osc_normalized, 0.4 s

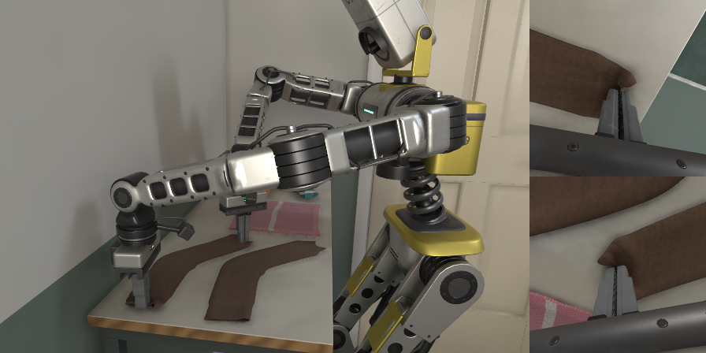R 408 -5 814, 0 0 -100, 89 46 0, 2. L 584 280 814, 1 0 -100, 4 100 0, 3. Base. Camera 377 919 1227, -2 -96 -26, -100 2 2

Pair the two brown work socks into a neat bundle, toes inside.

[-0.136, 0.026, 0.339, 0.000, 0.000, 0.000, 0.92, -0.132, 0.022, 0.339, 0.000, 0.000, 0.000, 0.92, 0.000, 0.000, 0.000]
